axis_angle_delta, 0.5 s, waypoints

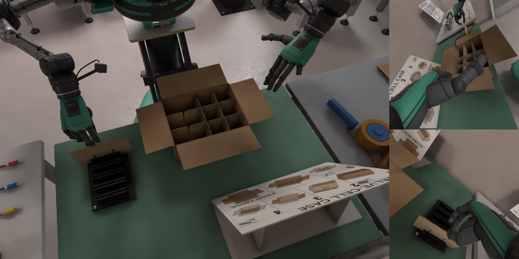R 509 -315 154, 5 0 -100, 100 2 5, 15, tips 15 32 125, 24 62 125, 6 62 126, -10 40 66, -22 39 59. L 501 292 219, -1 -1 -100, -43 90 0, 66, tips 115 -41 51, 23 -120 117, 4 -123 122, -14 -121 116, -17 -40 55. Base. Camera 965 -134 812, -50 15 -85, 30 95 -1

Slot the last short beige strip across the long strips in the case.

right position: -0.2 -0.4 -5.7; rotation: -0.44 -0.90 -0.05 0.4; gripper: 1.5; thumb: 0.0 0.0 0.0; index: 0.0 0.0 0.0; middle: 0.0 0.0 0.0; ring: 0.0 0.0 0.0; little: 0.0 0.0 0.0
left position: 0.0 0.0 0.0; gripper: 6.6; thumb: 0.0 0.0 0.0; index: 0.0 0.0 0.0; middle: 0.0 0.0 0.0; ring: 0.0 0.0 0.0; little: 0.0 0.0 0.0
base: 0.0 0.0 0.0
